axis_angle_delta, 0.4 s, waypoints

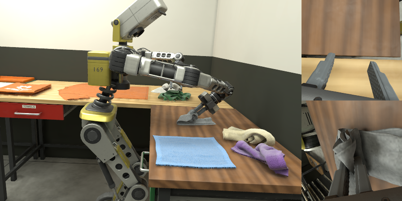R 415 -69 843, -75 -5 -66, 66 4 -75, 10. L 368 291 919, -10 -46 -88, -98 22 0, 55. Base. Camera 134 -1266 1184, 5 97 -22, 100 -4 5

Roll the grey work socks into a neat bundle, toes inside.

right position: 0.6 0.1 -0.8; rotation: -0.04 0.99 0.10 3.7; gripper: 0.9
left position: 0.0 0.0 0.0
base: 0.0 0.0 0.0
